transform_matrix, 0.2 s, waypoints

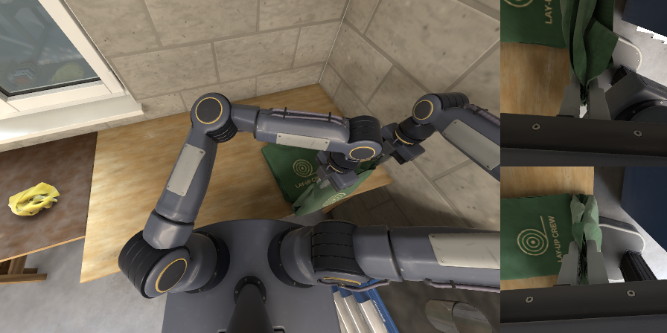R 328 -437 1062, 0 1 -100, -94 -34 0, 7. L 256 -238 1062, 0 0 -100, -94 -33 0, 7. Base. Head -2 61. Camera 38 -6 1578, 48 -2 -87, -4 -100 0
right matrix: 0.338 -0.941 -0.002 0.328 -0.941 -0.338 0.005 -0.437 -0.006 0.000 -1.000 1.062; gripper: 0.007
left matrix: 0.334 -0.943 0.005 0.256 -0.943 -0.334 0.001 -0.238 0.000 -0.005 -1.000 1.062; gripper: 0.007
base: 0.000 0.000 0.000
head: -0.042 1.064

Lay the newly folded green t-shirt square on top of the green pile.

right matrix: 0.336 -0.942 -0.001 0.340 -0.942 -0.336 0.004 -0.434 -0.004 -0.001 -1.000 1.059; gripper: 0.005
left matrix: 0.333 -0.943 0.005 0.268 -0.943 -0.333 0.001 -0.233 0.000 -0.005 -1.000 1.058; gripper: 0.004
head: -0.044 1.063
